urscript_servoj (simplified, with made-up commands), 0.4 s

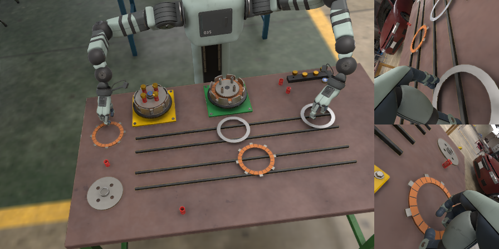R joints 140 102 47 107 63 20 -75, 420 -503 24, -1 0 -100, 97 -25 -1, 14, tips 14 21 90, 14 58 91, 5 36 63, -8 34 55. L joints 127 59 32 87 26 -32 -110, 535 356 44, 9 6 -99, -53 85 0, 66, tips 12 -3 106, 20 -82 106, 5 -80 105, -8 -34 54. Torso joints 660. Base. Camera 1333 -166 1052, -63 -1 -78, 9 99 -9
right: servoj([2.4482, 1.7755, 0.8211, 1.8609, 1.1073, 0.3407, -1.3016])
right: rq_move(212)
right: set_thumb([0.014, 0.021, 0.090])
right: set_index([0.014, 0.058, 0.091])
right: set_middle([0.005, 0.036, 0.063])
right: set_ring([-0.008, 0.034, 0.055])
left: servoj([2.2158, 1.0277, 0.5535, 1.5120, 0.4558, -0.5503, -1.9140])
left: rq_move(47)
left: set_thumb([0.012, -0.003, 0.106])
left: set_index([0.020, -0.082, 0.106])
left: set_middle([0.005, -0.080, 0.105])
left: set_ring([-0.008, -0.034, 0.054])
set_torso([0.660])
set_base([0.000, 0.000, 0.0000])

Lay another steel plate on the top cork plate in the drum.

right: set_index([0.014, 0.059, 0.091])
right: set_middle([0.006, 0.036, 0.062])
left: servoj([2.2144, 1.0181, 0.5296, 1.4999, 0.4392, -0.6026, -1.9904])
left: rq_move(28)
left: set_thumb([0.012, 0.004, 0.104])
left: set_index([0.019, -0.082, 0.106])
left: set_middle([0.005, -0.082, 0.105])
left: set_ring([-0.008, -0.034, 0.055])
set_base([0.000, 0.000, 0.0003])
